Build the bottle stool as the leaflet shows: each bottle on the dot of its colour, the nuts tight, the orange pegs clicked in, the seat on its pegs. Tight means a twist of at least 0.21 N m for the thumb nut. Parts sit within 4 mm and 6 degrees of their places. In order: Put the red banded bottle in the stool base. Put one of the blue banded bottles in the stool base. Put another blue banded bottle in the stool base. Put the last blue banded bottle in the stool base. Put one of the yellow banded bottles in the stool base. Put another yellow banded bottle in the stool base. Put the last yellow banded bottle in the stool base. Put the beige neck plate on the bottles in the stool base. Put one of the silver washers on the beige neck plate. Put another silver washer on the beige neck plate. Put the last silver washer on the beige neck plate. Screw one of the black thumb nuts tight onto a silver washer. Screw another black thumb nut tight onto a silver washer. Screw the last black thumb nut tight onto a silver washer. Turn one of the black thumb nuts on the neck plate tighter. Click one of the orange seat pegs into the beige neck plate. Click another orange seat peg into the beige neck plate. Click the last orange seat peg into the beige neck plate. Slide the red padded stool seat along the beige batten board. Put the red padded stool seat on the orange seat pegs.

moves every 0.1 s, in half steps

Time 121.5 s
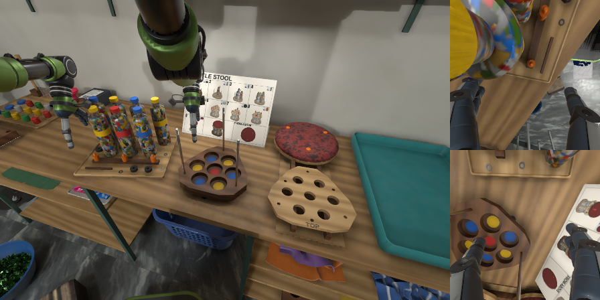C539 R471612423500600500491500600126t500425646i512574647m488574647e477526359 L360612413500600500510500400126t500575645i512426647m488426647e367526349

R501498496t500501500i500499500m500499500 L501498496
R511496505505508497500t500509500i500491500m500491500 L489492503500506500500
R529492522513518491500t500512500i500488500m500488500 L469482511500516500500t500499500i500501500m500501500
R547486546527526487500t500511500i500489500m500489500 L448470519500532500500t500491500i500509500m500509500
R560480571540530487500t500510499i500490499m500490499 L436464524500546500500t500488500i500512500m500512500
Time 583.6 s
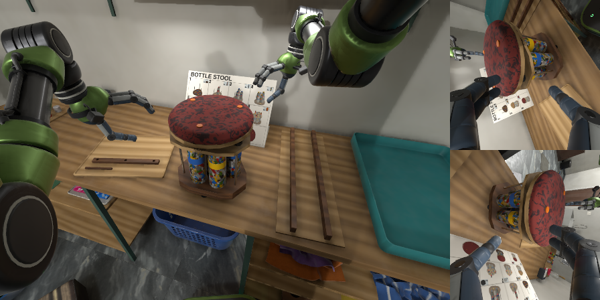C539 R536571420433564461445423468078t500452646i512547646m488547646e554525349 L443571367566565538444576468078t500548645i512453646m488452646e442546273

L490484493
hold
R501498498
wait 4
R499500496 L501500496
hold
hold
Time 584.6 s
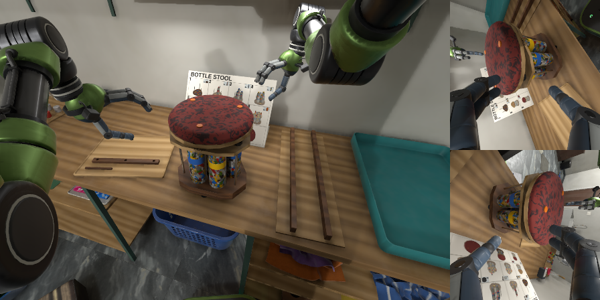C539 R537570420433564461445423468078t500452646i512547646m488547646e555524350 L442570366566565537444576467078t500548645i512453646m488452646e442546273

L501498498
R501498498
hold
hold
hold
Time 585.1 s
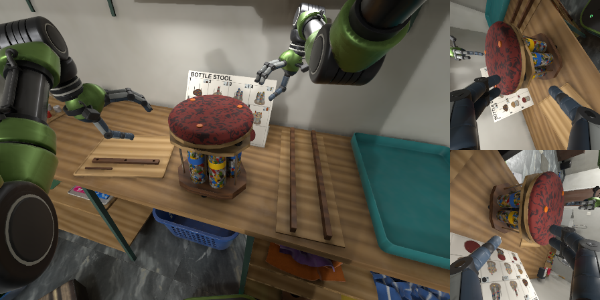C539 R537570420433564461445423468078t500452646i512547646m488547646e555524350 L442570367566565537444576467078t500548645i512453646m488452646e442546273

hold
hold
hold
hold
hold
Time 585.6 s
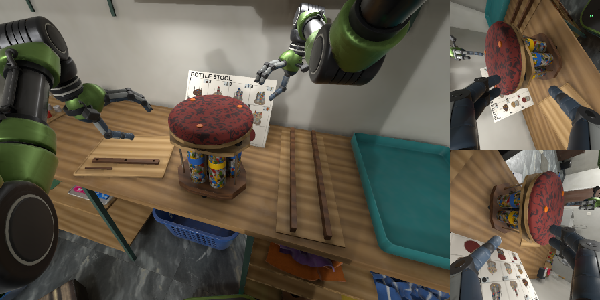C539 R537570420433564461445423468078t500452646i512547646m488547646e555524350 L442570367566565537444576467078t500548645i512453646m488452646e442546273

done
